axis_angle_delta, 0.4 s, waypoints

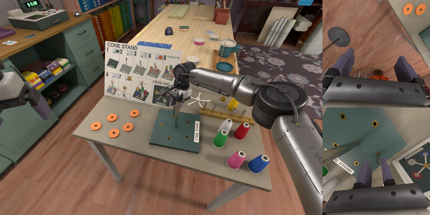R 664 -262 106, -9 19 -98, 90 43 0, 25. L 556 217 337, 0 0 -100, 0 -100 0, 94. Base. Head -20 47. Camera 235 -27 604, 64 -23 -73, -34 -94 0

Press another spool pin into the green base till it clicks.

right position: -1.9 -16.1 1.1; rotation: -0.01 0.00 1.00 13.3
left position: 0.0 0.0 0.0
base: 0.0 0.0 0.0
head: 0.2 0.1
